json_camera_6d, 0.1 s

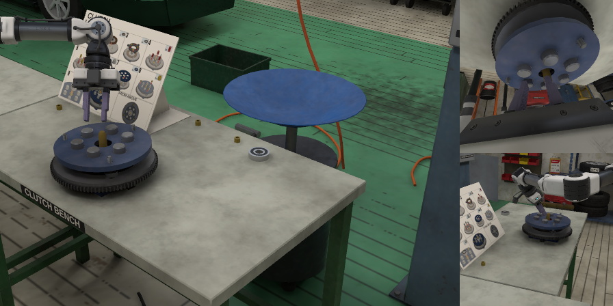R -344 -93 1574, -3 99 -11, 100 2 -2, 34. Base. Camera 820, 1 -88 -48
{"arm": {"position": [-0.344, -0.093, 1.574], "rotation": [0.020, 0.111, 0.994, 0.999, 0.023, -0.023], "gripper": 0.034}, "base": [0.000, 0.000, 0.000]}

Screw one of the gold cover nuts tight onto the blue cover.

{"arm": {"position": [-0.371, -0.109, 1.621], "rotation": [-0.024, 0.042, 0.999, 1.000, -0.002, 0.024], "gripper": 0.034}, "base": [0.000, 0.000, 0.000]}
